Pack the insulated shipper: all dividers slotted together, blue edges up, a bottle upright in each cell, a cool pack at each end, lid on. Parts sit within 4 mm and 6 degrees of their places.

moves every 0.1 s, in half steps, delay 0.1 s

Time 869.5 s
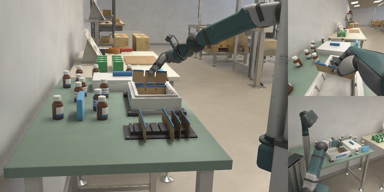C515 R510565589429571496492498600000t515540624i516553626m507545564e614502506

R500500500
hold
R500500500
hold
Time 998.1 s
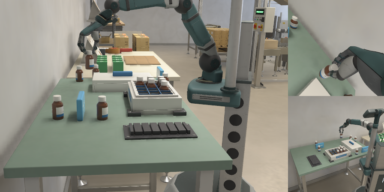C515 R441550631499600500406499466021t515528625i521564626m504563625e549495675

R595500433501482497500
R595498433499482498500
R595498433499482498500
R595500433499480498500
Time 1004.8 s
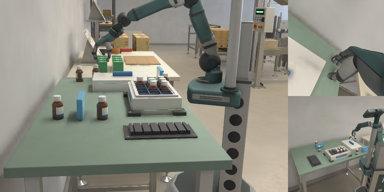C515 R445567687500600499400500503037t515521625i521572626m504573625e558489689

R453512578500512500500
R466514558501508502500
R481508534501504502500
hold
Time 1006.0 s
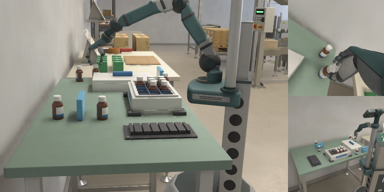C515 R434576704500600500401500513036t515521625i521572626m504573625e547495694

R500514500t500506500i500492500m500495500
Rt500505500i500492500m500495500
Rt500501500i500498499m500495500
Rm500495500
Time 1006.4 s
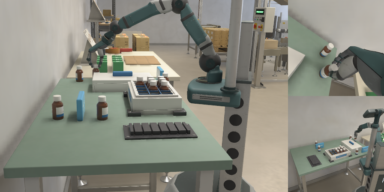C515 R434578704500600500401500513023t515526625i522564627m504565626e546495694

R500502500t500500499m500494500
Rt500503499i499498499m500499499
Rt501508498i499495499
R500496500t501512498i500493499m500499499
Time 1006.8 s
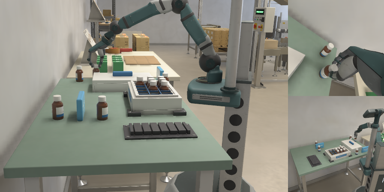C515 R434578704500600500401500513023t515526625i521564625m504563625e546495694

R500472500
R502444499t500509498m501497499
R504416495500498500500i499492498
R507398488t501510498m500496499
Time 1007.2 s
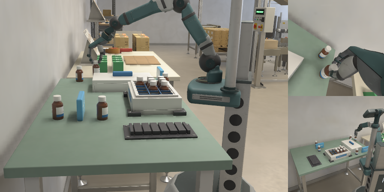C515 R434571704500600500401500513021t515528625i522564626m504563625e547494694

R514394474500496500500t501511497i499492497m500496498
R525402457500492500500t501513497i499491497
R539432436500488500500
R549462415500484500500
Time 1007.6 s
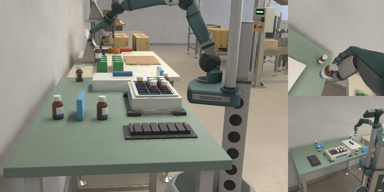C515 R438549697500600500400499508021t515528625i521564626m504563625e554491692

R555484404499482498500
R557494401499480498500
R556500399499480498500
R557500398500478500500
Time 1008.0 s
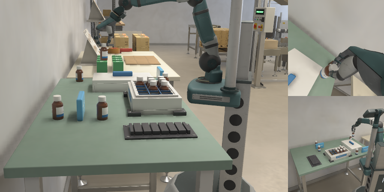C515 R450546678500600501400500494021t515528625i521564626m504563625e566486688

R559500397500478500500
R559500397499478498500
R558500395499478498500
R558502395499476498500
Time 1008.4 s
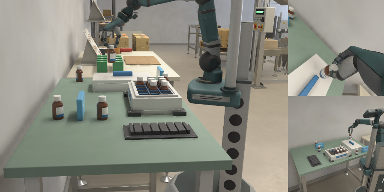C515 R464546654500600500403500476021t515528625i521564626m504563625e577484686

R558502395499476498500
R560500394499474498500
R560500394500474500500
R560500394498474501500
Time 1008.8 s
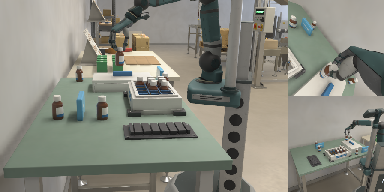C515 R475546636500600501408500460021t515528625i521564626m504563625e580484685

R561500393497474499500
R561502393499474498500
R560502394499474498500
R561504396499476498500
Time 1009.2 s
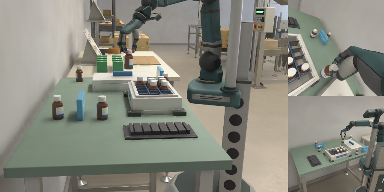C515 R487546615500600501418500443021t515528625i521564626m504563625e582484684

R562514397497476499500
R557528405497478499500
R540544430499484498500
R524552460500492500500
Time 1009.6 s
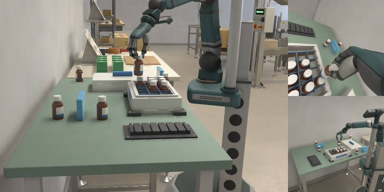C515 R499552595500600501429500430021t515528625i521564626m504563625e579484678

R512536482
hold
R503502498498500501500
hold
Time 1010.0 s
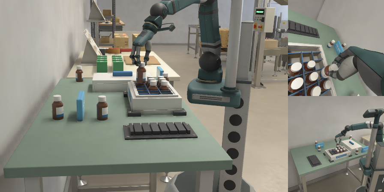C515 R500556592500600500430500429021t515528625i521564626m504563625e578485677

R500500500
hold
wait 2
R498510501498506497500
R496522501497510495500
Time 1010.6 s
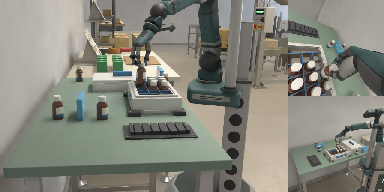C515 R500556592500600500430500429021t515528625i521564626m504563625e578485677

R496524501
R498518501
R501516502
R500518500
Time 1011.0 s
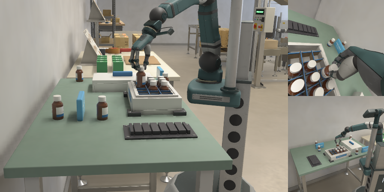C515 R499561592502600498427500432021t515528625i521564626m504563625e577485676

R500530500
R500542500
R500544500
R500538500
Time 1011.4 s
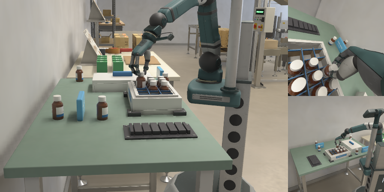C515 R499569592502600498427500432021t515528625i521564626m504563625e575486674

R501526502
R500514500t501510498i500493498m500498500
Rt500503499i500498499m500499500
Rt500499500i500501500m500501500
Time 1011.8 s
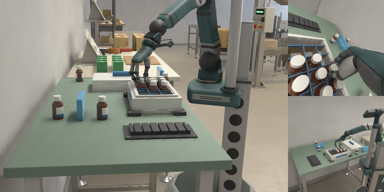C515 R499573592502600498427500432021t515527625i521564626m504563625e574486673

Rt500497500i500503500m500503500
Rt500495500i500505500m500505500
hold
Rt500498500i500503500m500503500
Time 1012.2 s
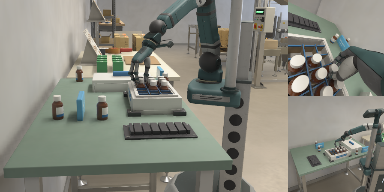C515 R499574592502600498427500432031t514522625i521569626m504568625e574486673

Rt501501500m500502500
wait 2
R499474503500502500500t500498500i500503500m500504500
R492452510500504500500
R469458537500510500500
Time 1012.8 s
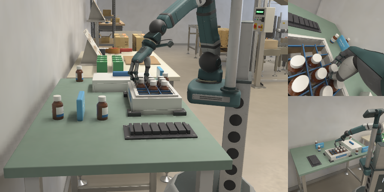C515 R499572592502600498427500432033t515523625i521571626m504570625e574486674

R445480565500518500500
R430494579500522500500
R428498583501522502500
R429500585501522502500
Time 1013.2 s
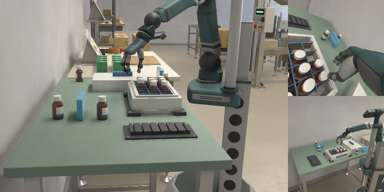C515 R490566604502600498419500441037t515521625i521573626m504573625e575485677

R427502586501522502500
R427502586501522502500
R427502586501522502500
R427502589501522502500
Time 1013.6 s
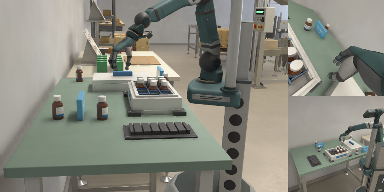C515 R475566621501600498411500455037t515521625i521573626m504573625e572486679

R427502589503520501500
R427502589503520501500
R428502588501520502500
R428502588501518502500
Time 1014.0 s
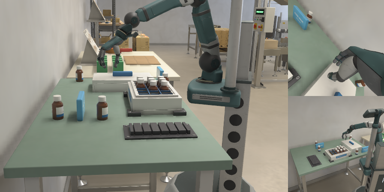C515 R460567638501600498405500469037t515521625i521573626m504573625e565487680

R427502586501518502500
R427502586501518502500
R430502587501516502500
R430502587503516501500
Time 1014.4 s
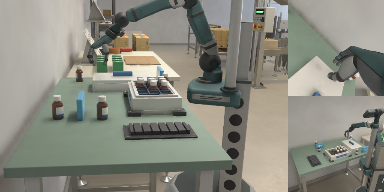C515 R445567655500600498402500483037t515521625i521573626m504573625e556490682

R428502588501516502500
R430502587501516502500
R432502585501514502500
R431504584501512502500
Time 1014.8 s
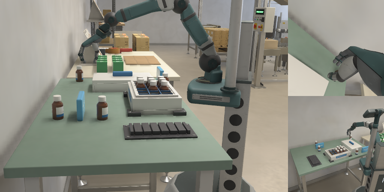C515 R430567673500600499400500494037t515521625i521573626m504573625e544496685

R432508583501512502500
R444512568501510502500
R461514550501506502500
R481508526501504502500
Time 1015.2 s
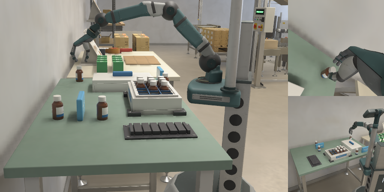C515 R416569689500600500400500503037t515521625i521573626m504573625e533505690

R495502510
hold
hold
hold
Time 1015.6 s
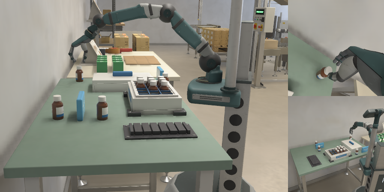C515 R413570693500600500400500505037t515521625i521573626m504573625e530507691

R500514500
R499530498
R499536498
R500532500t500506500i500494500m500495500
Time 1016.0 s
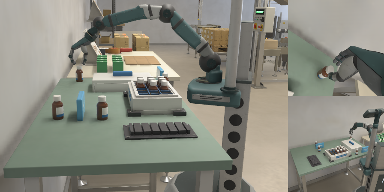C515 R413574693500600500400500505037t515521625i521573626m504573625e530507691

R500522500
R500514500t500506500i500494500m500495500
Rt500505500i500494500m500495500
Rt500502500i500494500m500495500
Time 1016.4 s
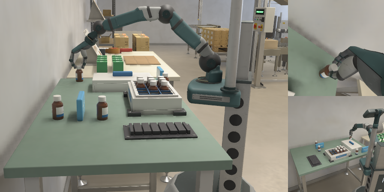C515 R413578693500600500400500505025t515527625i521567626m504568625e529508691

Rt500500499i500499500m500495500
Rm500495500
Rm500497500
Rt501507499i499494498m500500499
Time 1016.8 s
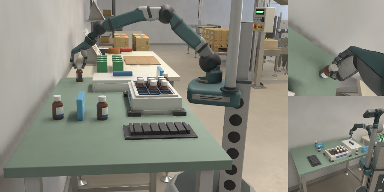C515 R413578693500600500400500505023t515526624i522565626m504562626e529508691

R500496500t501510498i499492498m500500499
R500474500t501509499i500494499
R502444499i500493498m500498499
R507416496500498500500t500509498m501497499
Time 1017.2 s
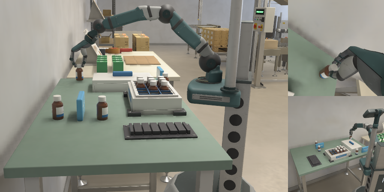C515 R413575693500600500400500505022t515527624i522564626m504563625e529508691

R511398491t500510498i499492498
R520396480500496500500t501512497i499492498
R532402465500494500500t501513497i499491498m500497499
R550430445499490498500m500496499
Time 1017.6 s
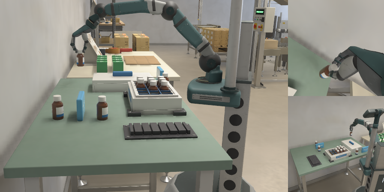C515 R417554689499600500400499503021t515527625i521564626m504563625e534504690

R565460431499488498500
R573484421500486500500i499490497
R577494416500484500500t502513497
R578498415499484498500
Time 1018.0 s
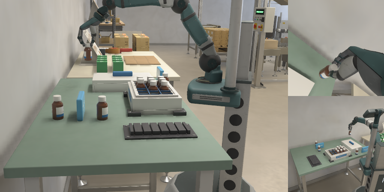C515 R430546675499600500400499493021t515528625i521564626m504563625e546495686

R577500416499484498500
R576500415499482498500
R577500414501480497500
R577498414499480498500
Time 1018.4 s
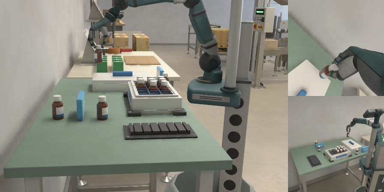C515 R447546657499600500402499480021t515528625i521564626m504563625e560488683

R577498414499480498500
R577500414499480498500
R578500411499478498500
R578500411499478498500
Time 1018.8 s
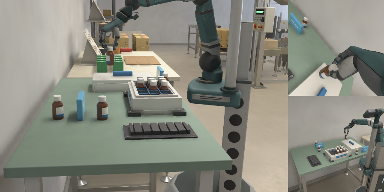C515 R463546640499600500406500466021t515528625i521564626m504563625e571485683

R579498412499478498500
R579498412499476498500
R578500411500474500500
R579500410499474498500
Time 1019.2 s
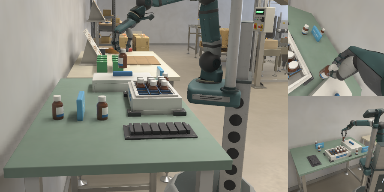C515 R480546622500600500413500450021t515528625i521564626m504563625e579484683

R579500410499476498500
R581500411499476498500
R582500410499474498500
R582498410499474498500
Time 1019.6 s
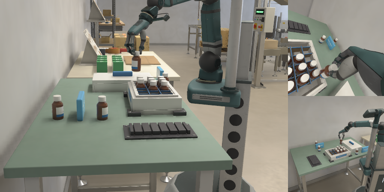C515 R496546605500600501424500435021t515528625i521564626m504563625e582484683

R581498409499474498500
R581500411497474499500
R581502411497476499500
R580514414499476498500
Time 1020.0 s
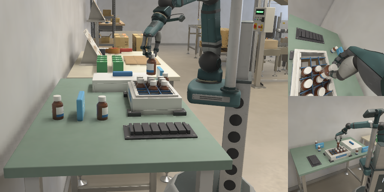C515 R514546585500600500440500420021t515528625i521564626m504563625e582484680

R574530420499478498500
R554544443499484498500
R531548468t500513496i500490497
R515532486
